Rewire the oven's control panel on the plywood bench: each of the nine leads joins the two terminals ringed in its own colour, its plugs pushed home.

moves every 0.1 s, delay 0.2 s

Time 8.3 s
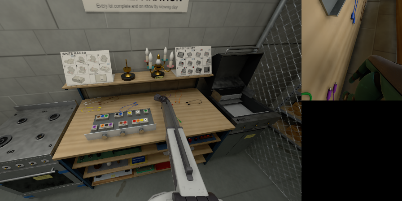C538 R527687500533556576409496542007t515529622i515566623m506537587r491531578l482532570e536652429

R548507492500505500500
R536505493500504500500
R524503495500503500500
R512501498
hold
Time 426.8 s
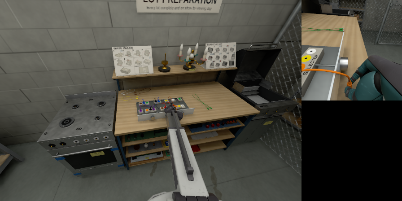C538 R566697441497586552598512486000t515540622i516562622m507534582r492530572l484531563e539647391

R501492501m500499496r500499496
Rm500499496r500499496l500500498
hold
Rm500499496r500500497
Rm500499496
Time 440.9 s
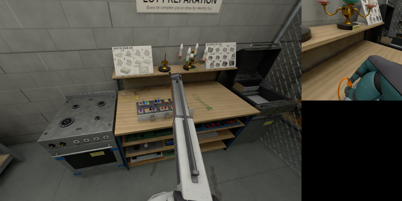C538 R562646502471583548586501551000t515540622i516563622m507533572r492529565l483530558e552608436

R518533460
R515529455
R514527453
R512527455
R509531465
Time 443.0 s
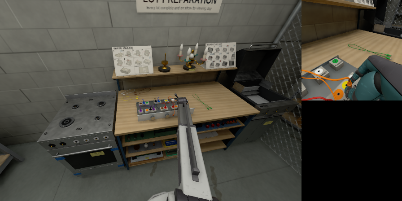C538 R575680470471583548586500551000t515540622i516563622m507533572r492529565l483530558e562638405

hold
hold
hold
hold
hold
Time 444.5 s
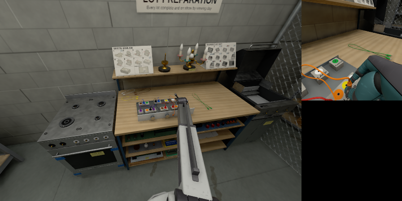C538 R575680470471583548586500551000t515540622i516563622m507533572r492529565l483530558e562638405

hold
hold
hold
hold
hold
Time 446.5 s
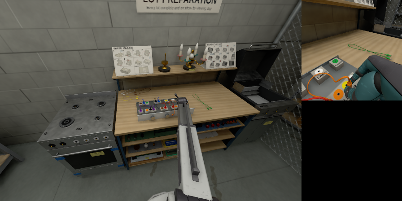C538 R575680470471583548586500551000t516540622i516563622m507533572r492529565l483530558e562638405

R496505507500500499500t501510496i501491498m500500501r499500500l501501502
R491511514501500498500t502520490i503481494m500500502r500500501l501501503
R489513517502500498500t504529483i505470489m500500501r500500499l501500502
R491512515502500499500t504530483i506469488m500500499r500500497l501500500
R495512509m500500498l501500499
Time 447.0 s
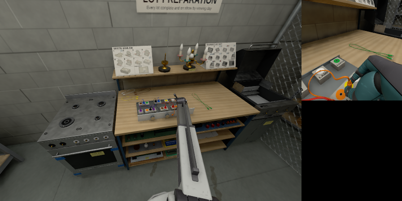C538 R572683473472583549586498551000t516541621i516562622m507533573r492529567l483531559e559641409

R498511503i505469487m500500497l501500499
R499508501t504529483
R500505500
R500503500
hold
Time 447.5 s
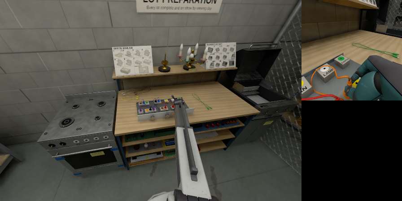C538 R570688477473582550586497551000t516542621i516562622m507533571r492529565l483531558e558646411

hold
hold
R500501500
R500503500
R500504501
R500505501
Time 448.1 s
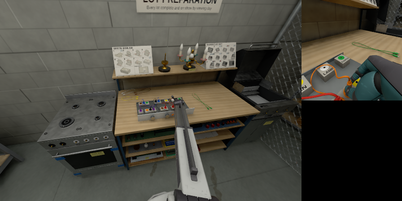C538 R570690476473582550586497551000t516542621i516562622m507533570r492529565l483531557e558647411

R500505500
R500505500
R500506501
R500507501
R500508501
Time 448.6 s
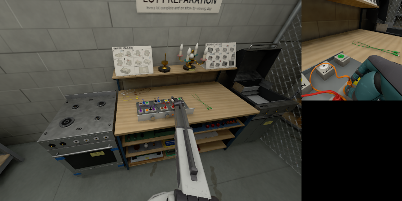C538 R570691477473582550586497551000t517542621i517562622m507533570r492529565l483531557e558648411

R500509501
hold
hold
hold
R500504501t501515493i502483495r500500499
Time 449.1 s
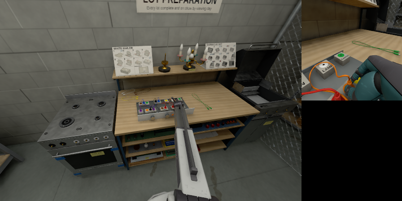C538 R571693477473582550586497551000t517542621i517563622m507533570r492529565l483531557e558650411

R500503501t500501500i500501500r500500499l500500499
R500502501t500499500r499500500l499500500
Rr499500500l500500501
R500501502t500499500i500499500r500500501l501500501
Ri500501500r501500500l501500500
Rt500496499i500504500
Rr500500499
Ri500502500
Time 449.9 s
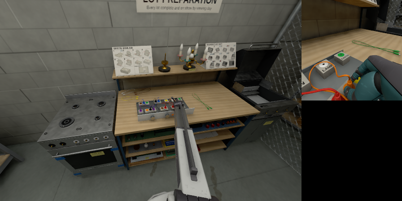C538 R571693477473582550586497551000t517539622i517565623m507533570r492529565l482530557e558650411

Rt499495500i499500500m500502505r499500503l500500502
Rt499494501i499499500m500502510l500501509
Rt498495501i499498500m500501507r499501510l500501507
Ri499498500m500502509l501500507
Rt499498501m500502505r500502506l501500505
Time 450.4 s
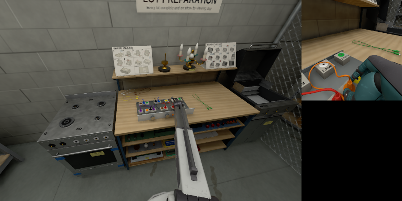C538 R571693477473582550586497551003t517533621i516567623m507534577r492529568l482530562e558650411

Ri500499500m500501503r500501503l500500504
Rm499501505r500501503
Rl500501502
R500499499t500499500i500501500l500501502
R503489493l500502502
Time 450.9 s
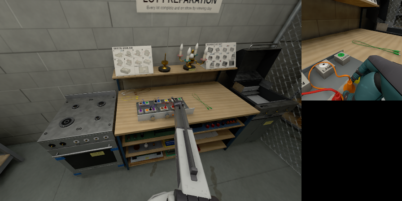C538 R571693477473582550586497551005t515530622i515566623m507536583r492531577l482531568e558650411

R507475487l500501502
R507458484
R504446483498500499500
R499451472492500497500
R494466457486501496500
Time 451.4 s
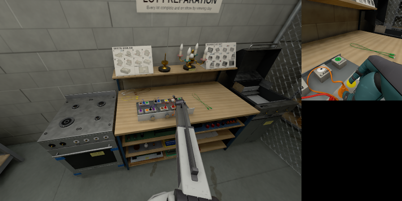C538 R573680471473582550586497551007t515529622i515566623m506536587r492531578l482532570e560635404

R490487447482501496500
R490506443480500497500
R491522444479500498500
R492531447479501498500
R493535455482500499500
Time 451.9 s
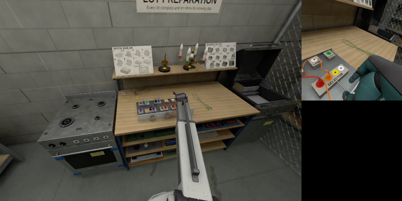C538 R570670445479594525586506550007t515529622i515566623m506536587r492531578l482532570e554623390

R495535465486500499500
R497532479490500500500
R499525492495500500500
R500515499
hold
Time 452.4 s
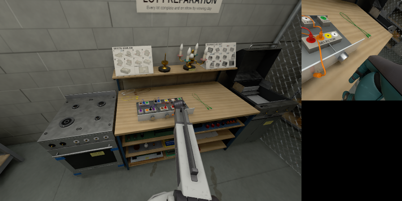C538 R567688425480598501587517547007t515529622i515566623m506536587r492531578l482532570e551633384

hold
R500501500
hold
hold
R499490500500499502500
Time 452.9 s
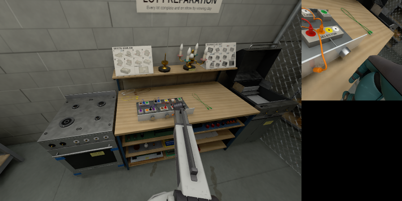C538 R567690425481598501587517547007t515529622i515566623m506536587r492531578l482532570e551634384

R498484500501496506500
R497498499503491514500
R497517498507486522500
R499521499513486525500
R505515500518489524500
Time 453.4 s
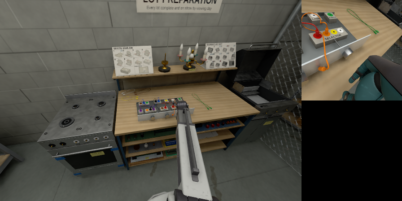C538 R565690424462592502575530558007t515529622i515566623m506536587r492531578l482532570e560633380

R514507502522494521500
R522500503524498517500
R533495501526504513500
R543492498526509510500
R553492494524514507500
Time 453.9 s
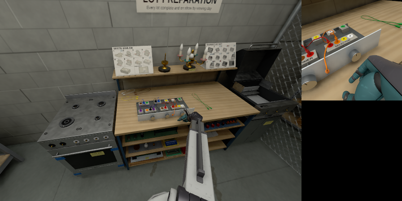C538 R570692426434570525558528576007t515529622i515566623m506536587r492531578l482532570e578644369

R558493490522518504500
R560496484518520502500
R558500481514520501500
R552502480510519501500
R544504480507517500500
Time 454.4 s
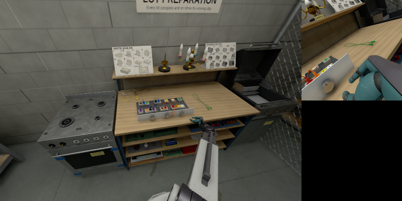C538 R603687421444544570579504561007t515529622i515566623m506536587r492531578l482532570e597658349

R532504484504513500500
R521504489502509500500
R511503495501505500500
hold
R499500501
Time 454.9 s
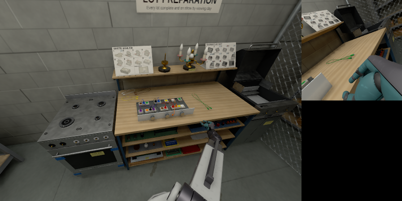C538 R620688414460538583590500543007t515529622i515566623m506536587r492531578l482532570e601663342

hold
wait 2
R499501501
R499501502
hold
hold
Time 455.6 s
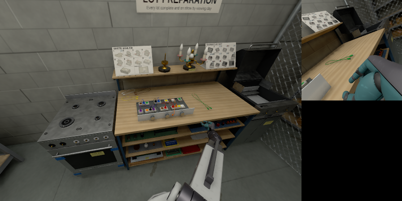C538 R620688414460538583590500543007t515529622i515566623m506536587r492531578l482532570e600663341

hold
B502503500
B506510500
B513521500
B520532500
B526541500
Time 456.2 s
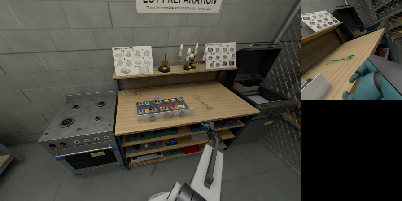C538 R617689415460538583590501543007t515529622i515566623m506536587r492531578l482532570e596663343

B530547500
B532551500
B533553500
B532553500
B531550500
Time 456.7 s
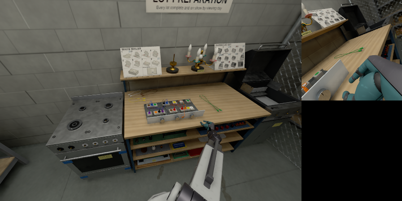C537 R612688417461538584591500542007t515529622i515566623m506536587r492531578l482532570e589663345

B527544500
B522535500
B516525500
B509514500
hold
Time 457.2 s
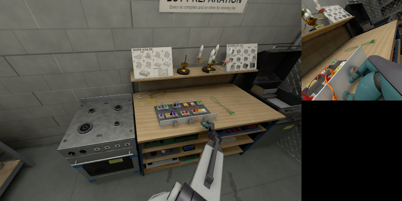C538 R613689410461538584591500542007t515529622i515566623m506536587r492531578l482532570e593664338

hold
hold
hold
hold
R497500501
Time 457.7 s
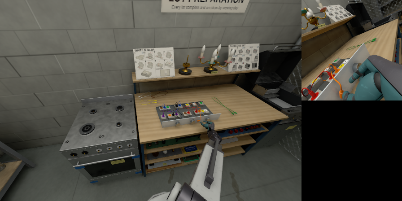C537 R620688415460538583590500543007t515529622i515566623m506536587r492531578l482532570e601662343

R495500501
R495500501
hold
hold
hold
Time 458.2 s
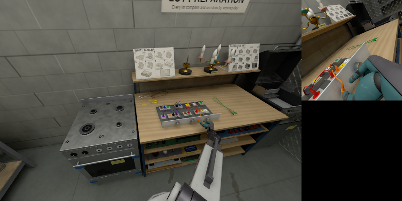C537 R619687415460538583590500543007t515529622i515566623m506536587r492531578l482532570e600662343

hold
R498508506
R496515511
R495518514501500499500
R495517513
R496509511
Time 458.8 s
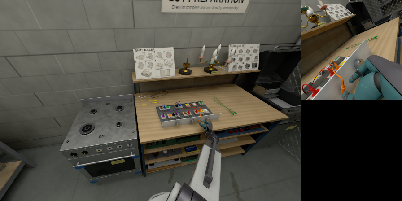C537 R618691418460538584590500543007t515529622i515566623m506536587r492531578l482532570e600665345

R496499509
R497496507
R497496505
R498498504
R499499503
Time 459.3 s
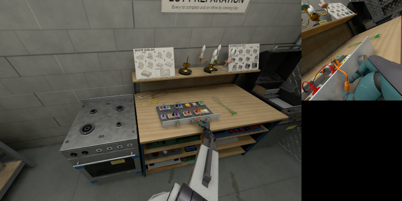C537 R616694423461538584590499543007t515529622i515566623m506536587r492531578l482532570e598668349

hold
R499500501
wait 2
Rt500502500i500498500
Rt500505500i501495499
hold
Rt499505500
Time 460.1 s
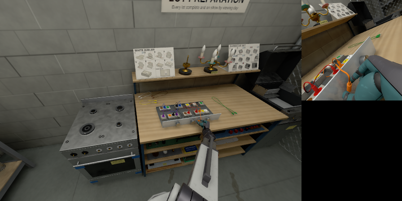C537 R616693423461538584590499543006t515530622i515566623m506536587r492531578l482532570e598668350

Rt499504500i499502501
Rt500504500i499504501
Rt500504500i499502501
Rt500504500i500498500
Rt500504500i500496499
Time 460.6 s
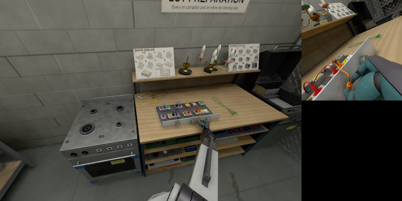C537 R616693423461538584590499543000t515537622i516565623m506536587r492531578l482532570e598668350

Rt500505500i501495499
Rt500503498i500497499
Rt501508496i501494499m501499497r500499497l501500498
Rt502513494i502489498m501498496r500499496l501499496
Rm501498496r500499496l502499496
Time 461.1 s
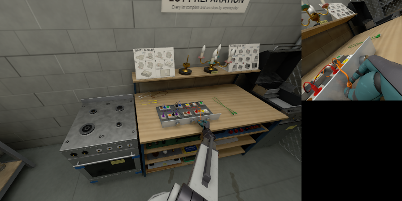C537 R616693423461538584590499543000t515539623i516563622m506537587r492531578l482532570e598668350

Ri502488497m500498496r500499496l502499496
R500499501t501512495m500498496r500499496l502500496
R500497501m500498496r500499496l501499496
R499495501m500498496r500499496l501499496
R499494501m500498496r500499496l500499496
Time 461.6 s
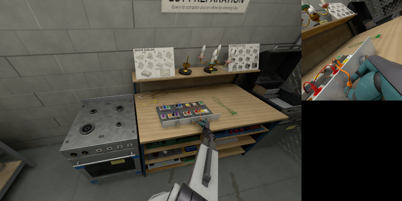C537 R616693423461538584590499543000t516540622i516562622m506535583r492530574l484531564e598668350

R500492501
R500492500m500499496r500499496
R500495500m500499496r500499496l500501498
R499498501
Rm501499496r500500497
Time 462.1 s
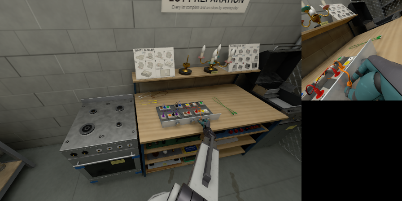C537 R616690423461538584590499543000t516540622i516562622m506534580r492528569l484530559e598665350

Rm501499496r500500497
R500498500
R501487498m500499496r500501498
R502473497
R497458501501499500500
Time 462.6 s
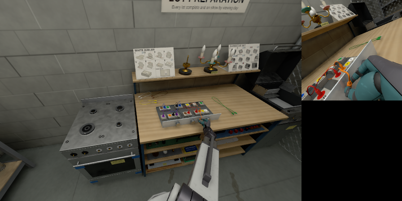C537 R616687423461538584590499543000t516540621i516562622m507532574r492528565l483531557e598662349

R490448508501497500500t501511496m500500497r500501498
R478447513501495500500
R468452516501492500500
R461458517500490501500
R456463516498489502500
